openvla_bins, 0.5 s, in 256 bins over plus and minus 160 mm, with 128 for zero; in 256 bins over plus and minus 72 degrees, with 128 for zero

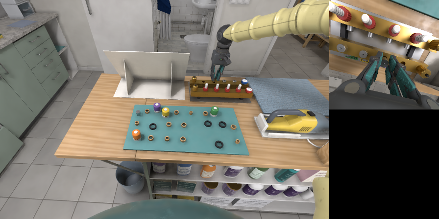R 293 -194 920, 0 70 71, -100 -3 3, 19. Base. Camera 622, 0 -70 -72

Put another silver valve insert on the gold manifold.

129 134 134 128 128 128 0 128 128 128
